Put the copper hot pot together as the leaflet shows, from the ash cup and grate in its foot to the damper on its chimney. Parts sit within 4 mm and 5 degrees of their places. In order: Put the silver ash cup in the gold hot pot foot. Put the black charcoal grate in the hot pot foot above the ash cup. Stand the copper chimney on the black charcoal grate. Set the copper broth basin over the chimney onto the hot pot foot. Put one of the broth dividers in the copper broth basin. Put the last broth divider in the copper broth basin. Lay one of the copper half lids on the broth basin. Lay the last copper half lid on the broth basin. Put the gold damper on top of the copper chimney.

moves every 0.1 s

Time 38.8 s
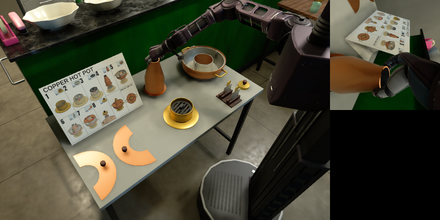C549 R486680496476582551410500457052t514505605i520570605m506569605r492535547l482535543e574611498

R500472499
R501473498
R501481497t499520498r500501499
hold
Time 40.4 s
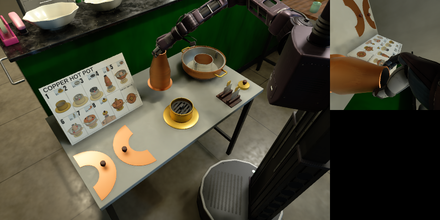C549 R496659483461582542427500432052t513505605i520570605m506569605r491536547l482535543e586597504

R530483461500477500500e522498508
R532488459500476500500e519498506
R532494459500476500500e516499505
R532498459500477499500e511498503
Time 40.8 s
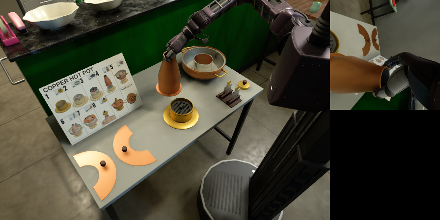C549 R508654467449582527453500412052t513505605i520570605m506569605r491536547l482535543e594596506

R531501461500479499500e509501503
R528503463499480500500e507507503
R524504468499483500500
R520504474500486499500
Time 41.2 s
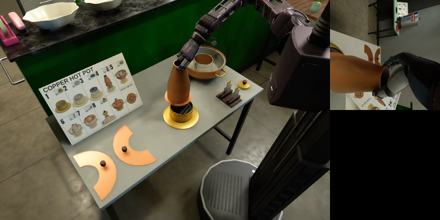C549 R518656453444582512478500402052t513505605i520570605m506569605r491536547l482535543e597598507

R515502480500490499500
R510501485500493500500
R506501491500496500500
R504500494500497500500
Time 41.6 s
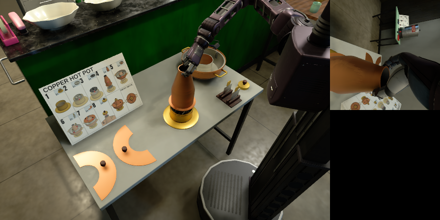C549 R523657447443582506489500401052t513505605i520570605m506569605r491536547l482535543e596599507

hold
hold
hold
R501504498
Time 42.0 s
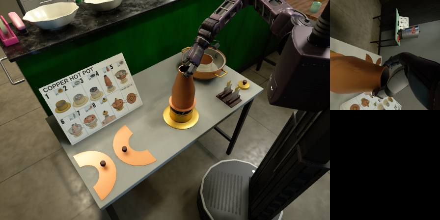C549 R523657446443582505491500400052t513505605i520570605m506569605r491536547l482535543e596599507

R500510497
R500513498
R500512498
R501511498
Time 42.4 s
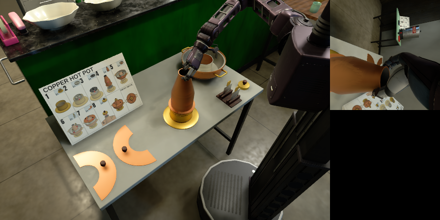C549 R523662446443582505490500400052t513505605i520570605m506569605r491536547l482535543e594601507

R502510498
R501506499
R501501498
Rt501520498
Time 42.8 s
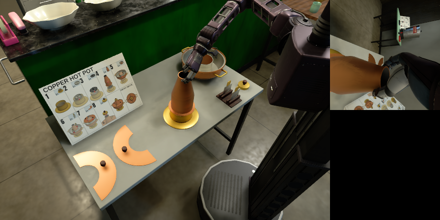C549 R523665446443582505490500400052t512505605i520570605m506569605r491536547l482535543e594602507

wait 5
R500499498
hold
hold
R501499499
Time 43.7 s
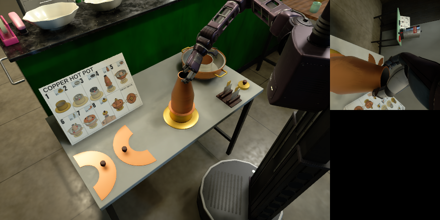C549 R523665446443582505490500400052t513505605i520569605m506569605r491536547l482535543e593602507

hold
R501500499t501519499i499491500m500492499
Rt500512501i499498501m499494499r500499502l500500501
Rt500500501i499506501m499504500r500495521l502495510
Rt500492500i499516499m499508500r498514548l502498531
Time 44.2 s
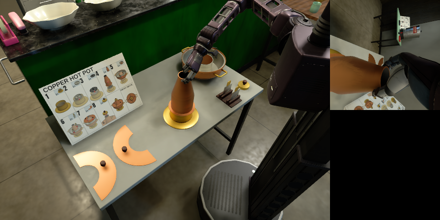C549 R523665446443582505490500400055t513504605i520572606m505571606r492532553l482533545e594602507

R500500498t500486498i499517498m499514500r496546551l498523545
Rt500487498i498512498m499515500r498558531l490554533
Rm499512499r500541507l493549512
Rr500522498l497531494
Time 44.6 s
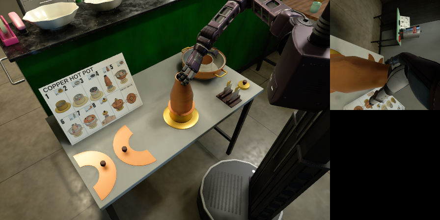C549 R523665446443582505490500400081t513490603i518589604m504591605r489578605l476577591e594602507

Rr501516496l501509496
Rr501515496
R500495498m500495501r501515495l500505497
R500485498i500498501m500493502r501515496
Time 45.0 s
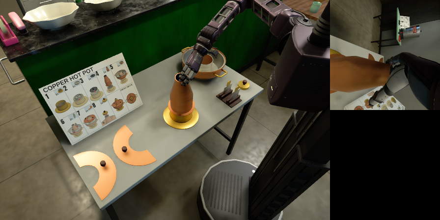C549 R523665446444582505490500400081t513490603i518591604m503595604r490584603l477585587e594602507

R501475502501500499500t500516501m500495501r500495499l500490504
R505468508501501497500
R510473520502503494500t500513500r499487501l500488503
R517484533503505491500t500503500i500499500m500499500r500499500l500501500e529495505
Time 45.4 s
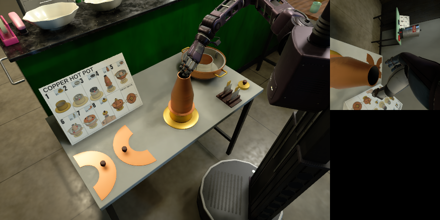C549 R525654450447584508488502401072t513505604i518589604m503589605r490579602l477572592e600598508

R521494544505506488500t500504501i500494502m500494501r500501500l499509497e534500506
R523498548505506487500t500504500i500495501m500495500r500496500l499502499e532502504
R523500549505505486500i500487500m500488500r500489500l500495500e528505503
R523503549505505485500i500491500m500489500
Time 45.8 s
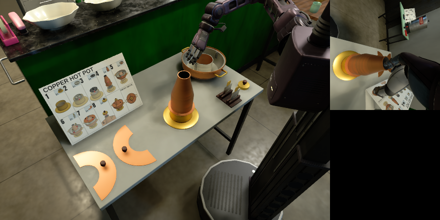C549 R534652469463591516482510402060t513509605i518580607m503582605r490575603l477573592e612599510

R522508548506506484500t500501500i500494499m500488500r500496500
R521516547507506484500i500494499m500495500r500498500
R519525544507505483500i500498500m500495500
R517534539507505483500i500497500
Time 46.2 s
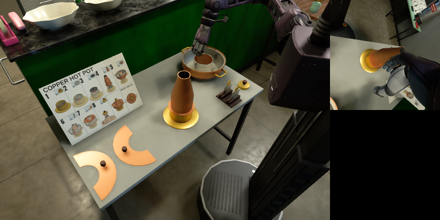C549 R544658489485596525478522405049t513510605i518571606m503571605r490569603l477571591e617601510

R514541533506505483500t500505500i500498500m500499500
R511547527506504484500t501513498i500493499m500498499
R509550523506503485500t500502500i500499500m500498500
R508551520506502486500t500495500m500499500
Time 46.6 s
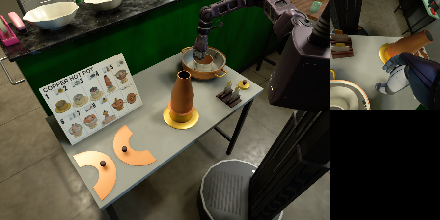C549 R549677501508594532479533408037t513518604i518567605m503568605r490569603l477571591e609603510

R509552519505502486500i500502500
R508551518504502486500
R507544516504502488500
R505534512503501491500
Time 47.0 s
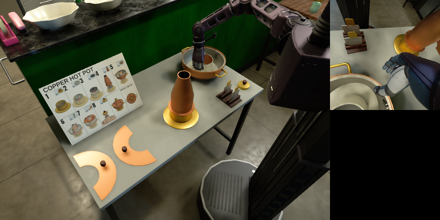C549 R553697509527589537484542411045t513511604i518569605m503568605r490569603l477571591e596610507

R504521507502500495500
hold
hold
hold
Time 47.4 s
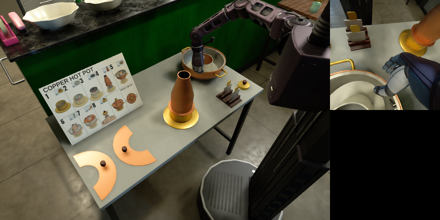C549 R554703511531587538486544411046t513511604i518569605m503568605r490569603l477571591e592614506

hold
hold
R500499500
hold
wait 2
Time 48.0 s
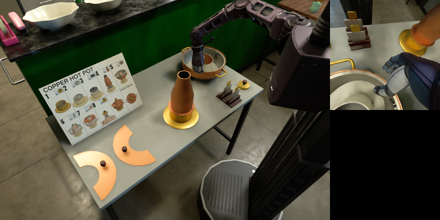C549 R554702511531587538486544411046t513511604i518569605m503568605r490569603l477571591e592614506

R500507500e499509499
R500516502e498516497
R501524503
R501527504
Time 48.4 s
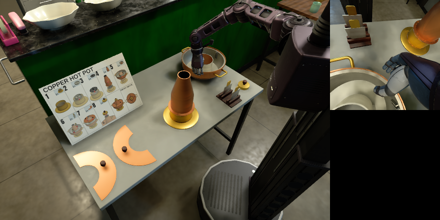C549 R554708512531587538486544411046t513511604i518569605m503568605r490569603l477571591e591619505

R501528504
R501525504
R502523503
R502523503
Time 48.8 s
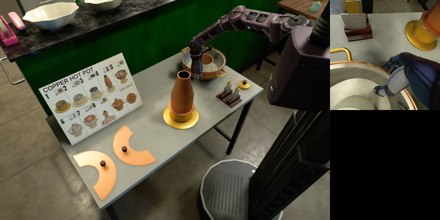C549 R555719514531587538486544411046t513511604i518569605m503568605r490569603l477571591e587627501

R502521502
R501517502
R500510501
hold
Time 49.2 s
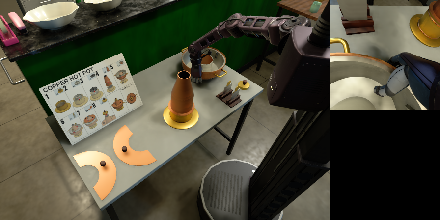C549 R555726515531587538486544411046t513511604i518569605m503568605r490569603l477571591e584633498

hold
R501499499t500505500i500495500m500495500r500495500l500494500
hold
Rt500505500i500495500m500495500r500495500l500494500
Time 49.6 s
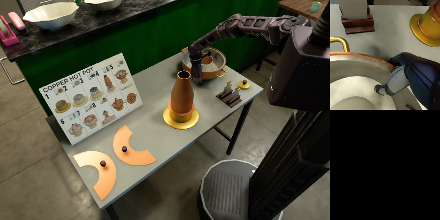C549 R555726516531587538486544411037t513514604i518565605m503564605r490565603l477565592e584633498

Rt500504500i500495500m500495500r500494500l500495500
Rt500504500i500495500m500495500r500494500l500494500
Rt500504500i500495500m500495500r500494500l500495500
Rt500504500i500495500m500495500r500494500l500495500
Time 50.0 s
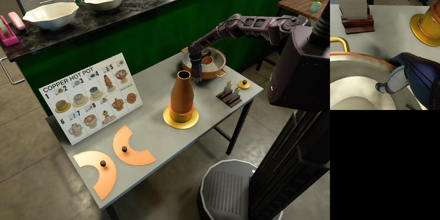C549 R555726516531587538486544411027t513519604i518559605m503558605r490557603l477559592e584633498

Rt499504500i500495500m500495500r500494500l500495500
Rt499504500i500495500m500495500r500494500l500495500
Rt500504500i500495500m500495500r500494499l500495500
Rt500505500i500495500m500495500r500494499l500495500
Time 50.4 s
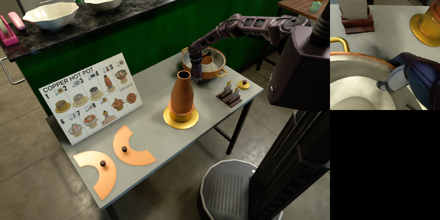C549 R555726516531587538486544411016t513524605i518552605m503551605r490550602l477552592e584633498

Rt500505500i500495500m500495500r500494500l500495500
Rt500503500i500495500m500495500l500495500
Rt500499500i500499500m500495500r500501500l500495500
Rt501508498i500495498m500498499r500497499
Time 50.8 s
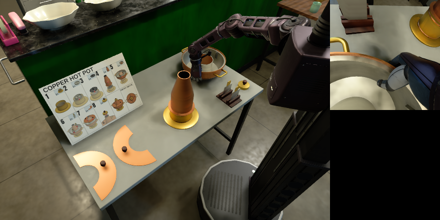C549 R555726515531587538486544411010t513526605i518550606m503548606r489547603l476546592e584633498

Rt503524491i499487495m500495497r500496498
Rt505534482i499480491m501491494r501495498
Rt504528483i499478488m501488492r501492497
Rt502522487i499476488m501486493l500498500
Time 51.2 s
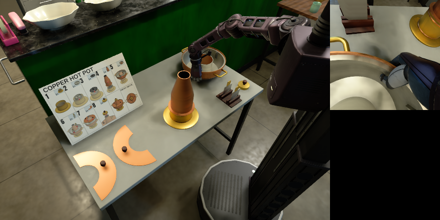C549 R555727516531588537486543411000t514540600i517548605m505547605r489546602l476545592e585634498

Rr501492496
Rm499487493r502492496
Rm497486492l501500500
Rl502499499
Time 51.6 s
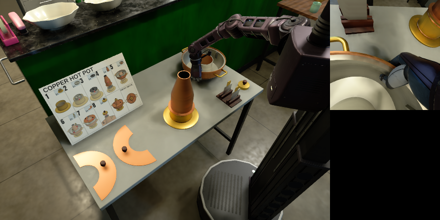C549 R555727515531588536486542410000t515539601i518547605m507546605r490545602l477544592e585634498

hold
R501495499504500499500
R500489499505500499500
R500479499506499499500t501521488i498477487
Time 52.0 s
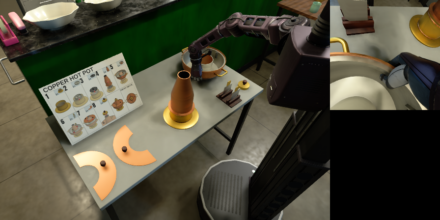C549 R555725515531587538486543411000t514540600i518549606m505548606r490547603l477544592e585632499

R499469498e506472512
R500465498t501518490i498474486m499484490l502498499
R499464498
R499473498t501517491r501489495
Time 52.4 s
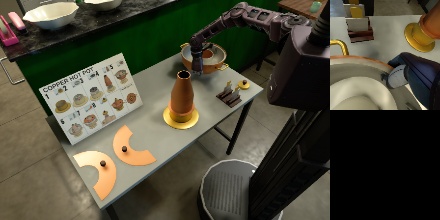C549 R555713515530587538487543411000t514541599i518550606m502549606r490548603l477546592e589623503

R499485499
Rt501516492m502484491l502498499
hold
hold
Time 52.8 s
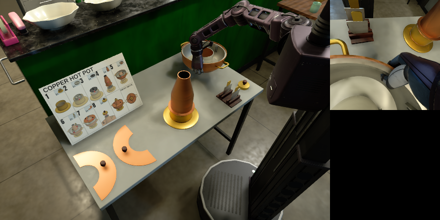C549 R555711515531587538487543411000t513541600i518550606m505549606r490548603l477547592e590621504

R497487496506503499500
R494476493506507498500t501515493m499483490r501488494
R490463489506512498500
R486454486506516499500e504474505
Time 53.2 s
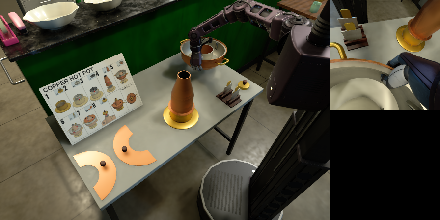C549 R552702512536587534477544413000t513541600i518549606m505549606r490550603l477548592e591617505

R484448484506518499500
R484447484506519498500
R484447484506519498500
R484446484506519497500
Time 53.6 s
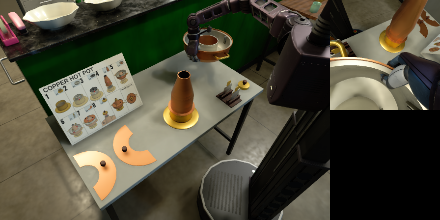C549 R546682506544586524455545422000t513541600i518550606m505549606r490549603l477548592e595608507

R484446484506519497500e498477499
R484448484505519497500e496478498
R483451482505519497500e494481497
R482455479504518496500m499482489e489481495
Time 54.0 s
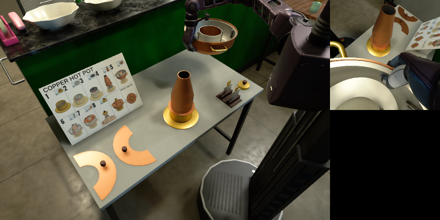C549 R539663500549586513437545437000t513541600i518550606m505549606r490549603l477548592e595600507

R479461477504518496500e482477492
R476466474504519496500e477475489
R473473471504519495500e475479487
R471479469504519495500e472485486
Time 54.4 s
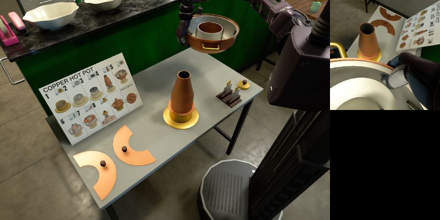C549 R529651490552585499424547456000t513541600i518550606m504549606r490549603l477548592e590593504

R468486466504519495500e468487483
R466491463503518495500e465490480
R465494461503518495500e463491477
R465496461502519495500e463493475
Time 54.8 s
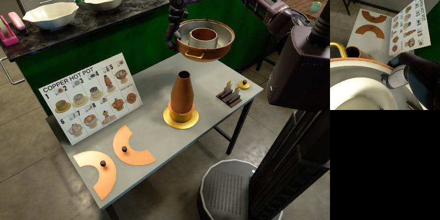C549 R514649475552584486415548477000t513541600i518550606m504549606r490549603l477548592e578589498

R465496461502519495500t502516492l500497499e464497474
R465496461502519495500e464500472
R465496461502519495500e463499468
R466497463501518495500e465497465
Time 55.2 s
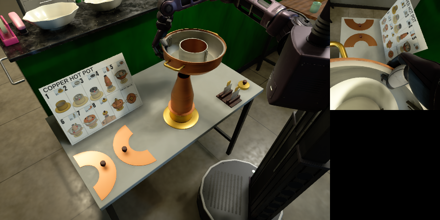C549 R499649459547584473413549500000t513541600i518550606m504550606r490549603l476548592e565588488

R473497469501514495500
R482496478501510495500
R493496489500506495500
R500496496
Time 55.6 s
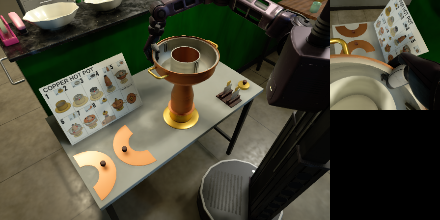C549 R492649452544584468414549511000t513541599i518550606m504550606r490549603l476547592e558588480

hold
hold
R501496499500500494500
R501496499500500493500
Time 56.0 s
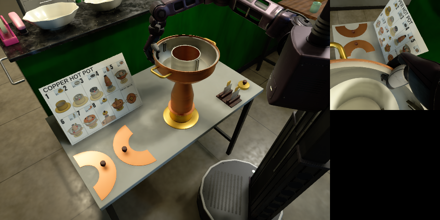C549 R492649452544584468414550511000t513541600i518550606m504550606r490550603l476548592e558588480

R502496498500500492500i498474486r501487493l502496499
hold
hold
R502496499500500494500
